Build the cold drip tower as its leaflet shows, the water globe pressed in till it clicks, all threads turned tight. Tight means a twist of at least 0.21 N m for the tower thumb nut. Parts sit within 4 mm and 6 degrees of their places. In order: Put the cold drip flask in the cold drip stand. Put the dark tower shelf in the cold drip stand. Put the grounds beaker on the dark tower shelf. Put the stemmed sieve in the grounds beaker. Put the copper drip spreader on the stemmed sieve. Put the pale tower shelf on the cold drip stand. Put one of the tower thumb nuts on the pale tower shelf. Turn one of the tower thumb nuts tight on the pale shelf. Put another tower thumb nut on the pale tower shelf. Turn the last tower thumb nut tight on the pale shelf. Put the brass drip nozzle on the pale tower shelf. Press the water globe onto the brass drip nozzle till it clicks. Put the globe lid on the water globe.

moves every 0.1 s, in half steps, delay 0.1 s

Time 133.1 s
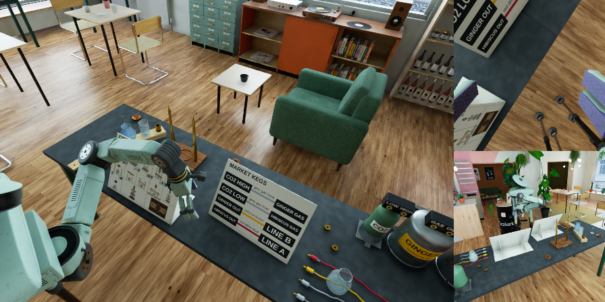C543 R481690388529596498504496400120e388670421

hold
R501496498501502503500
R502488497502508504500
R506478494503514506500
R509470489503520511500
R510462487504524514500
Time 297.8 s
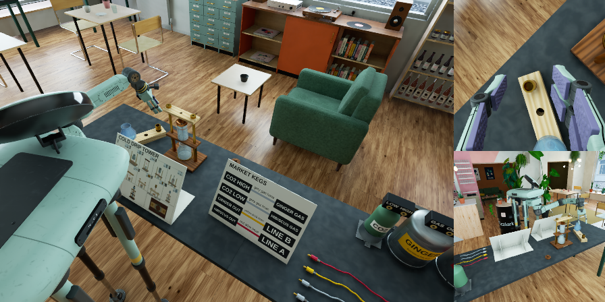C543 R409710562531589532539519410058e336673470

R484572521498436480500
R485572519499436481500
R487570515498438483500
R490566513497442485500
R491556511496450486500
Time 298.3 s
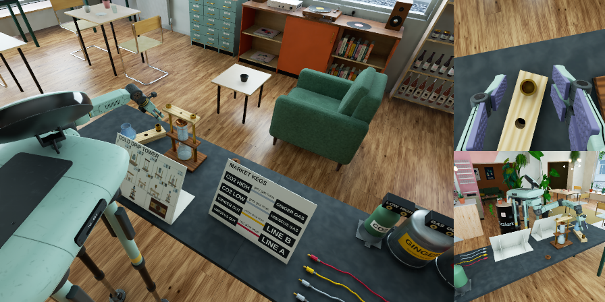C543 R405728566524586546583507445058e333675469

R493540508499464490500
R495526504500476493500
R499512502500488496500
hold
R500500500
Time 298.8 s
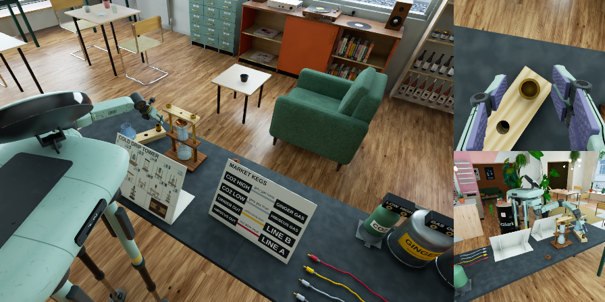C543 R404736568518585550594500467058e333676469

hold
R500502500
R500516500
R500534500
R500552500
R500558500500500500460
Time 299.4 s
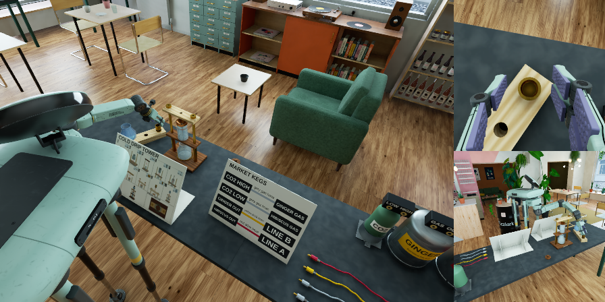C543 R404742568518585550594500467058e333679470

R500552500500500500460
R500536500500500500460
R500518500
hold
hold
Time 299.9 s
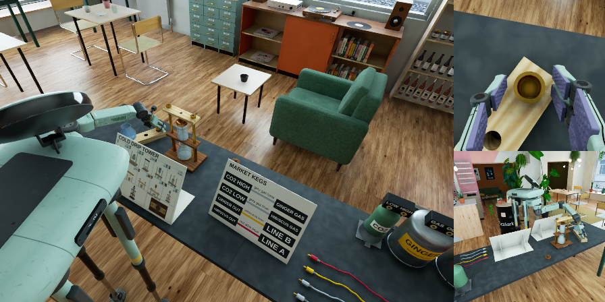C543 R404750568518585550594500467055e333683471

R498498499500500500460
R500500500500500500460
R500500500500500500460
hold
hold
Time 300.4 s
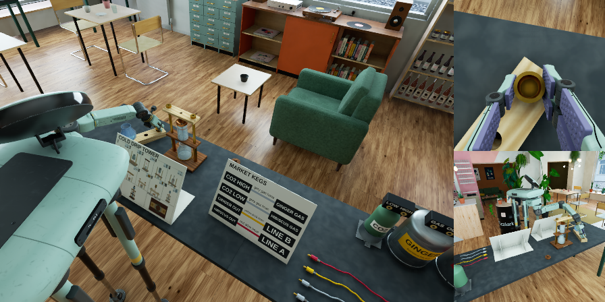C543 R404750568518585550594500467033e333683471

R500484500
R500464500
R500444500
R503432499500502500500
R510420499
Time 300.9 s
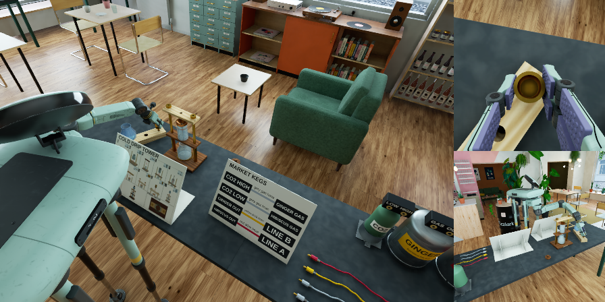C543 R404740568518585550594500466033e333678470

R521406496500504500500
R531400490
R538400485500504500500e520468502
R546398480500504500500e521478507
R550400478500504500500e523490513
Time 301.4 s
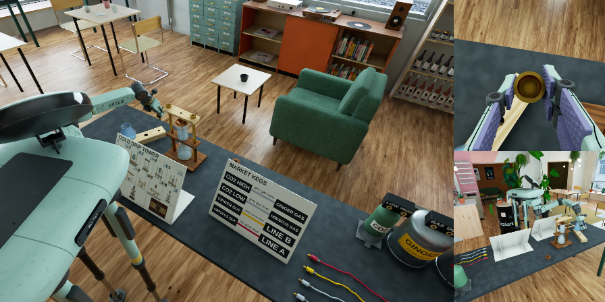C543 R412715565520585549593500463033e337669470

R552402474500504500500e526488515
R551410471500504500500e530490517
R555410469500504500500e534486517
R557410466500504500500e539488520
R557412461e540488518
